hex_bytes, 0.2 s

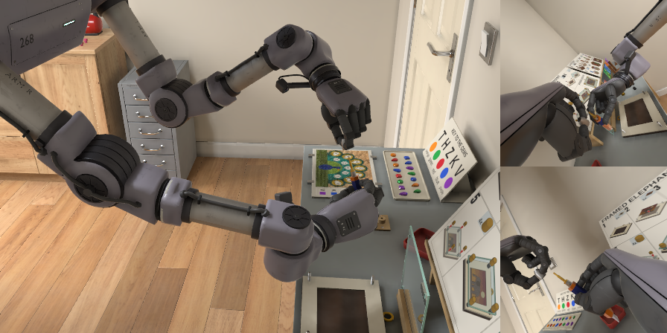R 189 519 835, 28 19 94, 90 -40 -19, 8, tips 15 34 124, 21 58 125, 5 57 125, -12 43 56, -28 40 51. L 176 463 889, 24 93 -29, -28 35 89, 2, tips 15 -33 108, 22 -57 109, 5 -45 63, -12 -42 56, -28 -39 51. Base. Camera 712, -1 49 87, 100 3 0

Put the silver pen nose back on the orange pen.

800800800800800800FFF8008008008008008008008008008008008008008008008607197EB86E7E0843FE9800800800800800800800800800800800800800800800800800800
